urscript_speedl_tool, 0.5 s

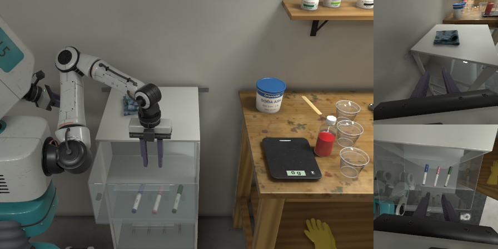R -110 854 970, 1 100 0, 100 -1 -7, 38. L -443 862 1319, 73 57 37, 45 -1 -89, 40. Camera 1095, 0 58 81, 100 0 0

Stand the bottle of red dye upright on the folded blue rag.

speedl(in_tool([-0.187, 0.038, 0.012, -0.01, 0.00, -0.10]), a=5) # right
rq_move(180) # right
speedl(in_tool([0.000, 0.000, 0.000, 0.00, 0.00, 0.00]), a=5) # left
rq_move(175) # left
